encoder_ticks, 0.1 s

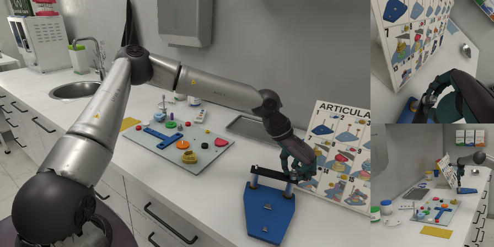R joints -24 65 -71 87 44 41 32, 587 -247 108, 0 1 -100, 24 -97 -1, 19, tips 16 30 124, 24 64 125, 6 64 125, -10 43 56, -22 42 51. Torso joints 681. Base. Camera -3 -321 549, 68 56 -48, 63 -78 -1
1770,2788,1240,3041,2549,2516,2411,19,16,30,124,24,64,125,6,64,125,-10,43,56,-22,42,51,681,0,0,2048

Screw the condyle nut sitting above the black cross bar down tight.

1810,2934,1121,2846,2514,2866,2857,4,17,40,121,23,58,123,6,59,123,-10,43,56,-21,41,51,681,0,0,2048
